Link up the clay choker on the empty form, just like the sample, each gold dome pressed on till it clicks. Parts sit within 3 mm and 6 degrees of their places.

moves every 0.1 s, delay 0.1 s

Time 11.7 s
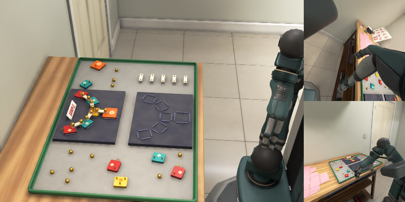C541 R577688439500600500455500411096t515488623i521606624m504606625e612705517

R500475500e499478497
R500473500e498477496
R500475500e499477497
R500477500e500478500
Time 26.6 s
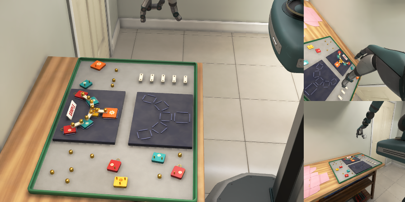C541 R499635491498600506401499485051t515501626i515591626m506543575e590522500

R477515440504480502500t500503498i500489500
R477519441504481503500t500507499i500490500
R478524443504482503500t500510500i500495500
R479528445504483503500t500511500i500496500
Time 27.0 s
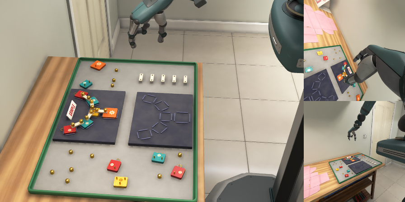C541 R489642469492599511409498458038t515508624i515577626m506543575e574527493

R481533448504484503500t500504500i500494499m500500499
R482538451503486504500t501520497i503476495m500500497
R484543456503487504500t500503500i499500500m500500499
R486547460504487504500t500503500i500502501m500500501
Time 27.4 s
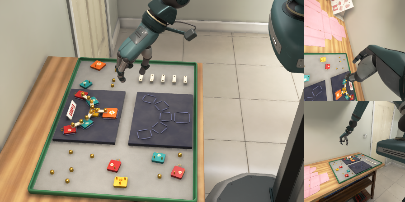C541 R482653452487598514419498441024t515517624i516568624m506543574e562534485

R488551464504488504500t499495501i498513502
R489554469503489504500
R491557474503491504500
R494558478503491504500i500501500
